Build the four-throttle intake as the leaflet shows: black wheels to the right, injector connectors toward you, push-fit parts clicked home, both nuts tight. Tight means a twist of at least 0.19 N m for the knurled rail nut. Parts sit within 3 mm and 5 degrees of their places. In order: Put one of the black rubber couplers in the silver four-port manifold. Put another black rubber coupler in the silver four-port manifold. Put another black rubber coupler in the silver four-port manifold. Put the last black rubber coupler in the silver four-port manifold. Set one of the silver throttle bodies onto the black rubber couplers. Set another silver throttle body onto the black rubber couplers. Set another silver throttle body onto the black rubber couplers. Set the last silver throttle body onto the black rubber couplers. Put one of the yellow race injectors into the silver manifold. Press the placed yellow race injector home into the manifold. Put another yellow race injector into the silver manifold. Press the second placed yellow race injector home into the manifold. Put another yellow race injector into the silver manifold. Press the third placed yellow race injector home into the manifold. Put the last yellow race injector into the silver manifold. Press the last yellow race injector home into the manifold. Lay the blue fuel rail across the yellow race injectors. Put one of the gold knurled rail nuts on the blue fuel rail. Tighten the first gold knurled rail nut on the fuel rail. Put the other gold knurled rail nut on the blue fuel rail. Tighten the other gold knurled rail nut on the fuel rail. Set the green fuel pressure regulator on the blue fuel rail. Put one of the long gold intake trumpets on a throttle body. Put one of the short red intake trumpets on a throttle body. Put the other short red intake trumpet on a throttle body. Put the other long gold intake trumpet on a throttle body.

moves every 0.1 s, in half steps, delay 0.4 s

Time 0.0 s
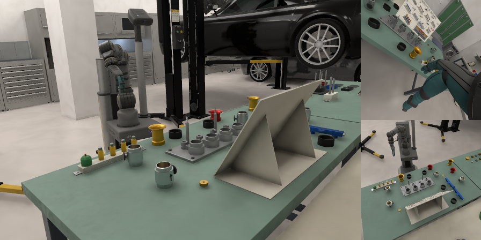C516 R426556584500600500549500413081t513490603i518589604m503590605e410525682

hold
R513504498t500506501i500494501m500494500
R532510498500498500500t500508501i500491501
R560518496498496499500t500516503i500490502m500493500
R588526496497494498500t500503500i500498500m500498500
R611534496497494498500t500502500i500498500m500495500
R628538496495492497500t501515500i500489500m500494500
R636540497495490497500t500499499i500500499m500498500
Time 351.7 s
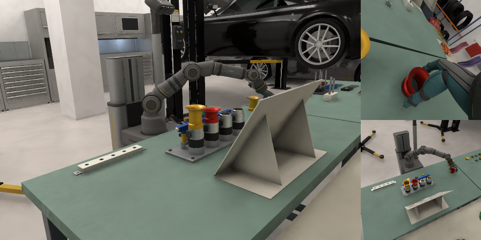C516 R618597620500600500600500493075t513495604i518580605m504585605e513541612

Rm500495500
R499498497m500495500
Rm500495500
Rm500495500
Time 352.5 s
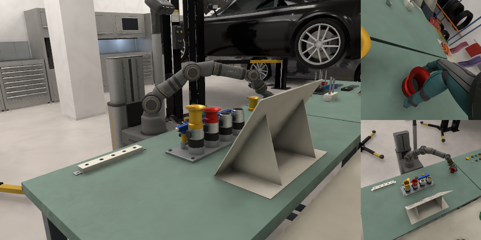C516 R618598620500600500600500493069t513494604i518579605m504572605e513541612

Rt500506501i500495501
Rt500512502i500492501m500498500
R498496499t500516502i500490500m500496499
R495482493502502501500i500491500
R490466485500506500500m500495499
R474446466500514500500m500495499
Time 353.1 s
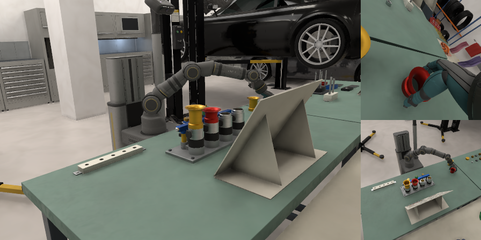C516 R618598620500600500600500493065t513495605i518577605m504567605e513541612

R458436445500520500500
R441428423500528500500
R430426410500534500500
R423424402500540500500
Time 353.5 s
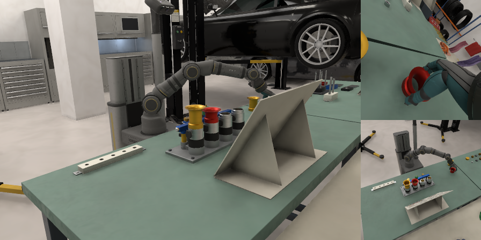C516 R617595619500600500600500491060t513499605i518575605m504567605e513540612

R420424400500544500500
R419424397499548502500
R419424397499550502500
R418426394499552502500
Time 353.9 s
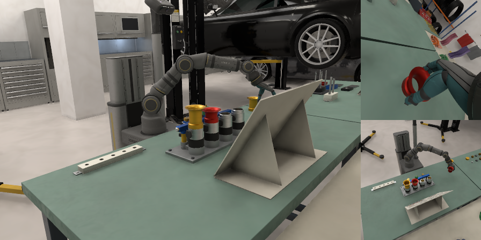C516 R609586609500600500598500479060t513499605i518575605m504567605e505532611

R417430393502554501500
R416436390500554500500
R412444388500554500500
R412454386499554502500
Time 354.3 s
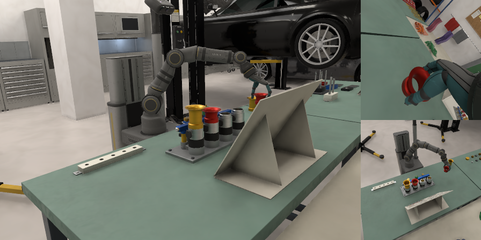C516 R596573592500600500588500452060t513499605i518575605m504567605e494524610

R410464385499554502500
R408474384499554502500
R407482383499554502500
R408490381500552500500
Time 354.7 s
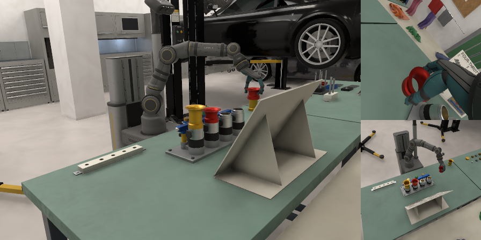C516 R582563575501600500571500429060t513499605i518575605m504567605e486520609

R408496381500548500500
R408498381500546500500
R408500384499542502500
R415504392499538502500
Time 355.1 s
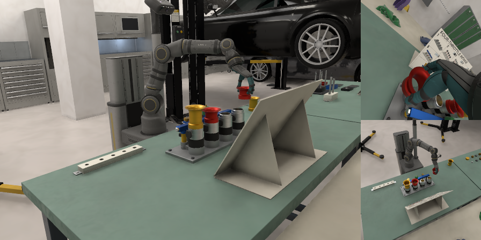C516 R568559557500600500547500412060t513499605i518575605m504567605e481518608

R422508403499530502500
R440518425500524500500
R457524447500516500500
R476522470500510500500
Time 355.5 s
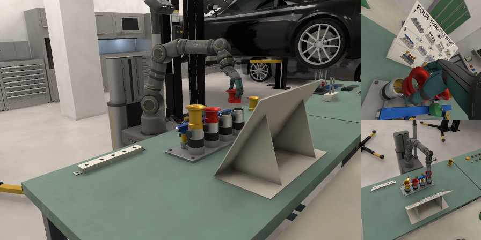C516 R554559539500600500524500403060t513499605i518575605m504567605e478518605

R489512484
hold
hold
hold
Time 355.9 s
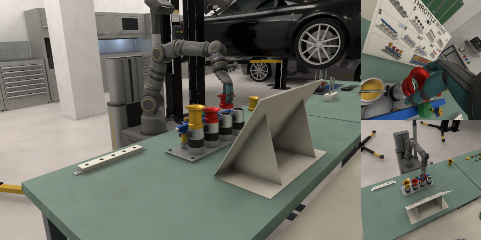C516 R544562527500600500511500401060t513499605i518575605m504567605e478518603

hold
R500502500t501522501i499486500m500492499
R500506500t502536497i499477498m500487497
R500512500t502538497i499476498
R501514498t502538495i500475497m500485496
R501516498t501535495
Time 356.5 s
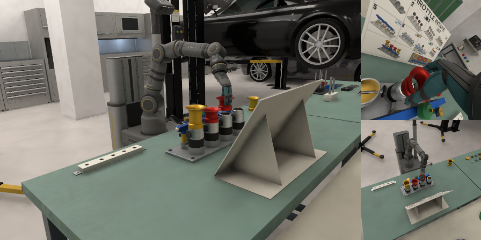C516 R544563526500600500510500400060t513499605i518575605m504567605e479518603

R501514498m500484496
R498514499
R498514499
R498514499
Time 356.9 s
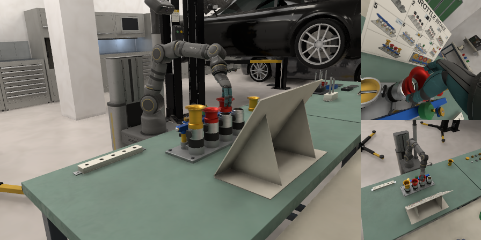C516 R544564526500600500510500400054t514503605i517573605m504566605e479518603

R500514500
R501514498
R501514498
R498516499
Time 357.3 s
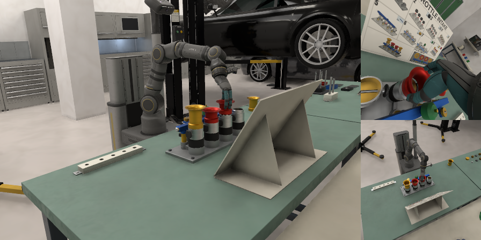C516 R544567526500600500510500400052t513504604i518572605m503566605e479518603

R498516499
R498514499
R498518499
R498522499
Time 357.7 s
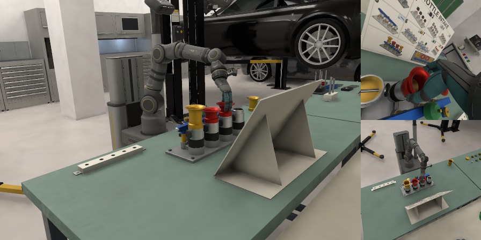C516 R544569526500600500510500400052t513504604i518572605m503566605e479518603

R498526499
R501530498
R501534498503500502500t502535496m500487497
R498536499
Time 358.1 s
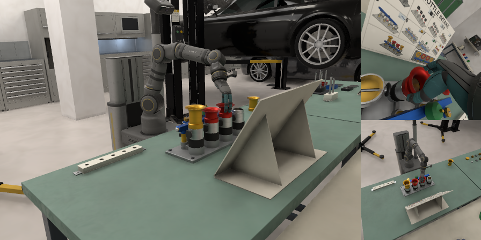C516 R544570526500600499510499401052t513504604i518572605m503566605e479518603

R499500497502500501500
hold
hold
R501500498502500501500
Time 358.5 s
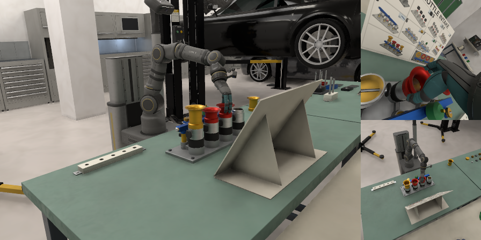C516 R544571526501600499510499401052t513504604i518572604m503565605e479518603

hold
hold
R498498499503500502500
R498494499
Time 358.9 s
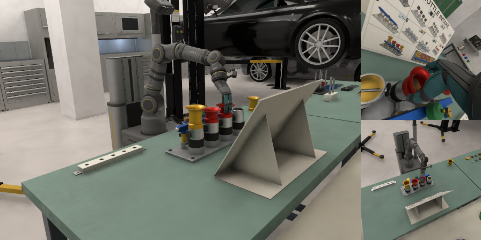C516 R544571526501600499510499401052t513504604i518571604m503566605e478518603

hold
hold
R498494499
hold
hold
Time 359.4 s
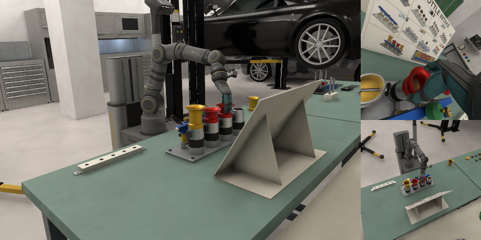C516 R544571526500600500510500400052t513504604i518572604m503566605e479518603

R498496499t501518500i499488500m500493499
R498498499t499500500i500499500m500499500
Rt500499500i500501500m500501500
Rt500499500i500501500m500502500
Ri500501500m500502500
R500498500t500500501i500501500m500503499
Rt500493500i500508500m500513499
R501496498t500488498i500515499m500519500
Rt500488497i499515498m500518500
Rt500493498i500508499
R498498499t500499500i500501500
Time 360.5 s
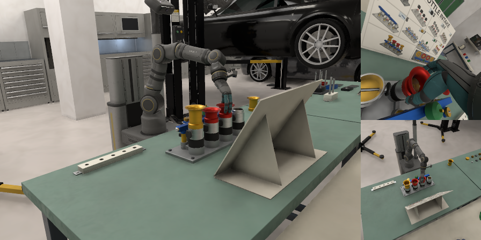C516 R544570526500600501510501400060t513500604i518576604m503569605e479518603

R498496499
R498488499t500502501
R500476500
R500460500
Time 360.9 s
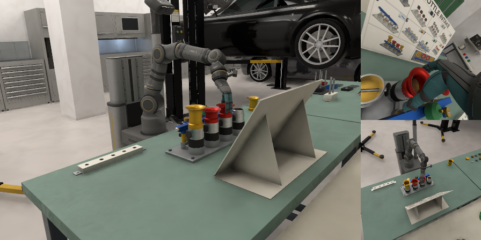C516 R544570526500600501510501400081t513488602i518591603m503588605e479518602

R501448498
R499458497
R499474497
hold
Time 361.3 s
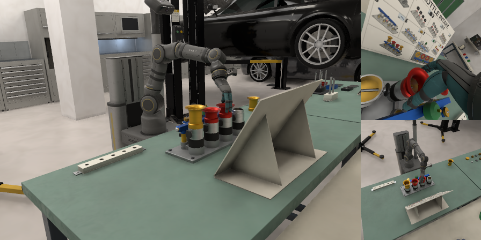C516 R544569526500600501510501400081t513489603i518590604m503589605e479518603

hold
hold
hold
R504488509500496500500
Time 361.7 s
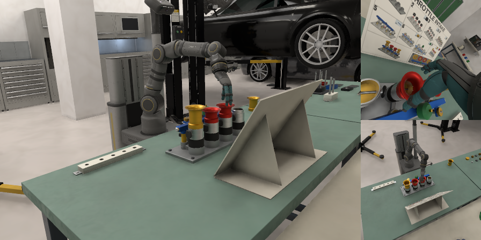C516 R544562526500600501510501400081t513489603i518590604m503589605e479518602

R511480525500492500500
R524476551500484500500
R534482576500478500500
R545490601500470500500
R554494617500462500500
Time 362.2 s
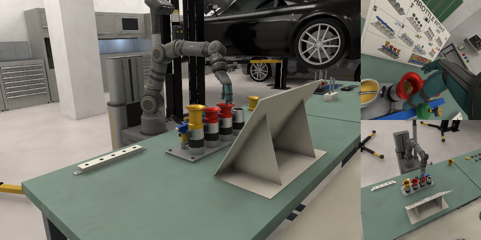C516 R544561526500600501510501401081t513489603i518590604m503589605e479518602

R560498628500456500500
R562498631500452500500
R563500634500448500500
R560500635500446500500
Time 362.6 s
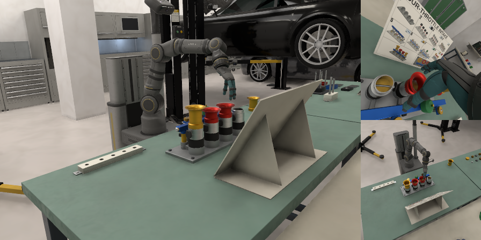C516 R549558536500600500521500402081t513489603i518590604m503589605e476517605

R560502635502444501500
R561504633503442499500
R561506633503440499500
R561510633501440498500
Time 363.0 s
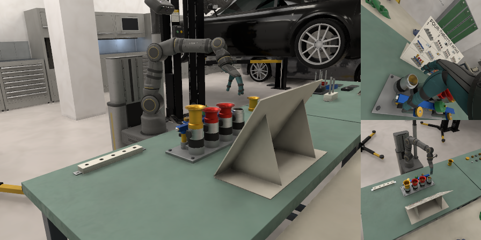C516 R558558557500600500544500410081t513489603i518590604m503589605e472516609

R561516633500440500500
R561522633500438500500
R560528630500438500500
R559530629501440498500
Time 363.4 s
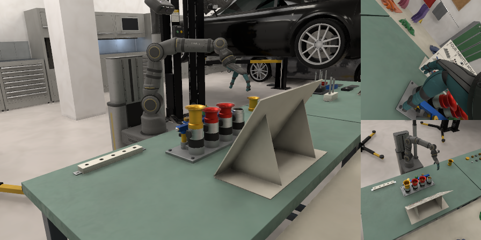C516 R568558578499600500570500428081t513489603i518590604m503589605e471516610

R560534628501440498500
R559536629503442499500
R560540628503444499500
R560540628503446499500
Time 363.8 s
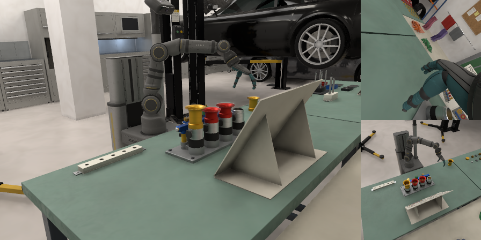C516 R578562599499600499589500455081t513489603i518590604m503589605e475516612

R560540628501450498500
R558540627501452498500
R555540620501458498500
R551542611503462499500
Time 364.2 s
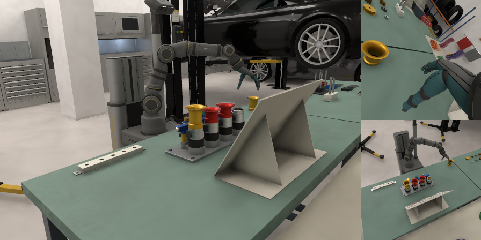C516 R587567620499600499599500486081t513489603i518590604m503589605e483519613

R540544586501470498500
R528544563501478498500
R515532534
R507518516
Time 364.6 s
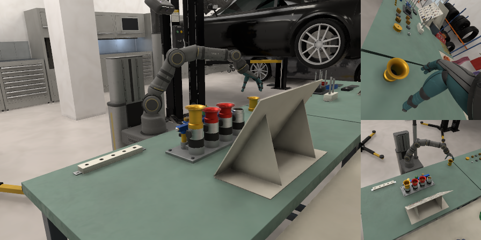C516 R597574640500600499599500512081t513489603i518590604m503589605e495525616

hold
R500502500
hold
hold
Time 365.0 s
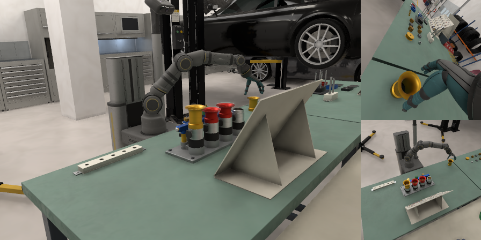C516 R602580652500600499597500526081t513489603i518590604m503589605e503531619

R499506497502498501500
R498514496
R498526496
R498534496500500500500
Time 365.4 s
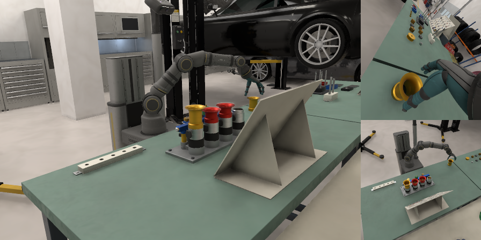C516 R603581653500600500596500527081t513489603i518590604m503589605e503531619

R498540496
R499540497t500503501i500493502m500497500
R498532499t500505501i500490501m500494500
R498522499i500491501
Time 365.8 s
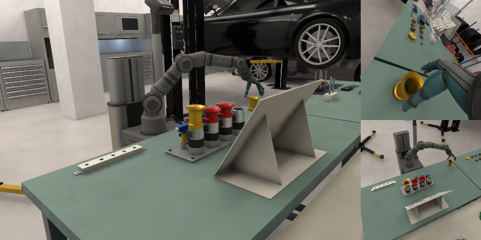C516 R603584653500600500596500528081t513489603i518590604m503589605e504531618

Rt500505500i500494500m500494500
R499506497t500506500i500499500m500494500
Rt500506500m500494500
R499500497t500506500i500501500m500495500
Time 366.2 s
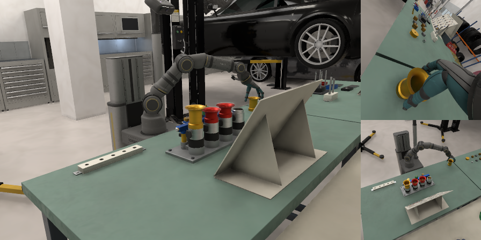C516 R603589653500600500596500527081t513491604i518584605m503587605e504532618

Rt500501500m500495500
Rm500495500
Rm500495500
Rm500495500
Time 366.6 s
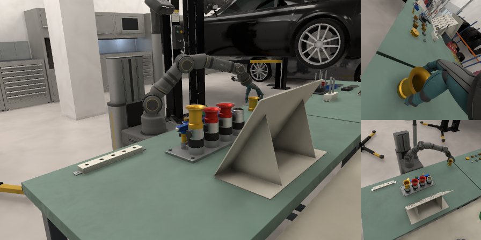C516 R603591653500600500596500527068t513499604i518580605m503579605e504532618

Rm500495500
Rm500495500
Rm500495500
Rm500495500
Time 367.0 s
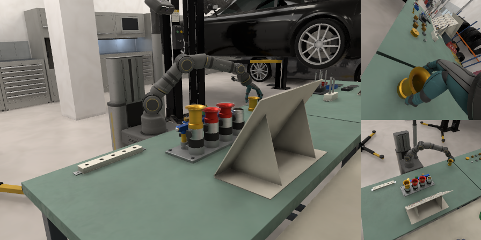C516 R602591652500600500596500527066t513499604i518581605m503573605e504532618

Rm500495500
Rt500504501i500497501m501500500
Rt500510501i500493501m500499500
Rt500516501i499490501m500497499
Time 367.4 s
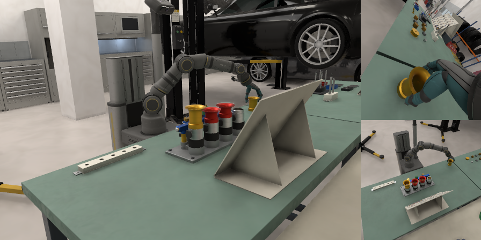C516 R603591653500600500596500527063t513499604i518581605m503567605e504532618

R499498497t500516500i499490500m500495499
R497486494
R494470483i500492501m500495499
R486458461500502500500
R475454436m500494499
R465456410500504500500
